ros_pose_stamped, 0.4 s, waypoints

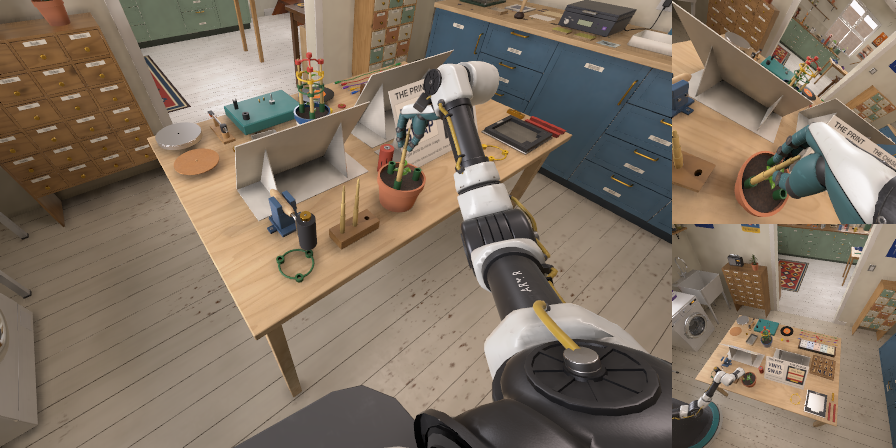R 582 -510 241, 4 4 -100, 100 5 5, 9, tips 14 34 125, 25 58 126, 7 58 125, -10 42 58, -22 41 53. Base. Head -27 47. Camera 74 -42 671, 59 -31 -74, -45 -89 1
pose: {position: {x: 0.5818, y: -0.5099, z: 0.2406}, orientation: {x: 0.690, y: 0.723, z: 0.031, w: 0.001}}
gripper: {position: 0.0087}
thumb: {thumb_x: 0.0145, thumb_y: 0.0342, thumb_z: 0.1247}
index: {index_x: 0.0247, index_y: 0.0578, index_z: 0.1262}
middle: {middle_x: 0.0066, middle_y: 0.0580, middle_z: 0.1251}
ring: {ring_x: -0.0098, ring_y: 0.0421, ring_z: 0.0580}
little: {little_x: -0.0220, little_y: 0.0412, little_z: 0.0526}
base: {forward: 0.0000, left: 0.0000, turn_left: 0.000}
head: {pan: -0.472, tilt: 0.815}

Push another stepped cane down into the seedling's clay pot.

pose: {position: {x: 0.5810, y: -0.5071, z: 0.3099}, orientation: {x: 0.690, y: 0.723, z: 0.031, w: 0.001}}
gripper: {position: 0.0310}
thumb: {thumb_x: 0.0145, thumb_y: 0.0244, thumb_z: 0.1248}
index: {index_x: 0.0236, index_y: 0.0701, index_z: 0.1254}
middle: {middle_x: 0.0066, middle_y: 0.0699, middle_z: 0.1251}
ring: {ring_x: -0.0097, ring_y: 0.0392, ring_z: 0.0630}
little: {little_x: -0.0211, little_y: 0.0392, little_z: 0.0565}
base: {forward: 0.0002, left: 0.0000, turn_left: 0.000}
